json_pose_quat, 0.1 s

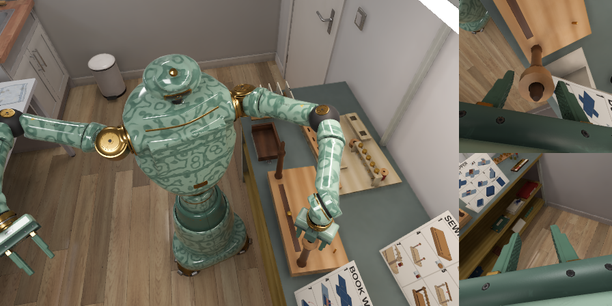R 364 -495 393, 77 36 -53, 42 -91 0, 46. L 564 225 256, 2 -3 -100, 84 54 0, 65. Base. Camera 821 -115 1173, -58 21 -79, 40 92 -4
{"right": {"position": [0.364, -0.495, 0.393], "rotation": [0.106, -0.855, -0.188, -0.472], "gripper": 0.046}, "left": {"position": [0.564, 0.225, 0.256], "rotation": [0.018, 0.480, 0.877, -0.008], "gripper": 0.065}, "base": [0.000, 0.000, 0.000]}

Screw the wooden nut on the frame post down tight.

{"left": {"position": [0.564, 0.224, 0.256], "rotation": [0.018, 0.443, 0.896, -0.008]}}
